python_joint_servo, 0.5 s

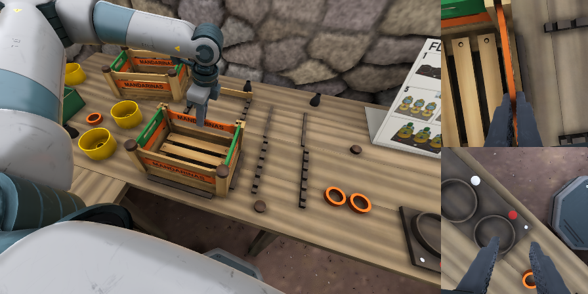R joints 99 84 -77 130 -75 105 9, 385 -440 218, 0 0 -100, -65 76 0, 46. L joints 101 48 -105 122 -89 89 -12, 507 270 96, -2 14 -99, 100 10 0, 7. Torso joints 684. Base. Head 24 53. Camera 122 29 560, 54 24 -80, 40 -92 0
right.servo_j([1.731, 1.462, -1.350, 2.278, -1.305, 1.841, 0.151])
right.gripper.move(0.046)
left.servo_j([1.758, 0.846, -1.831, 2.121, -1.557, 1.546, -0.213])
left.gripper.move(0.007)
torso.move(0.684)
base.move(0.000, 0.000, 0.000)
head.move(0.412, 0.932)

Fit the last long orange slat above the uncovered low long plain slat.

right.servo_j([1.724, 1.465, -1.354, 2.281, -1.312, 1.833, 0.150])
left.servo_j([1.710, 0.841, -1.855, 2.116, -1.614, 1.510, -0.204])
left.gripper.move(0.018)
torso.move(0.687)
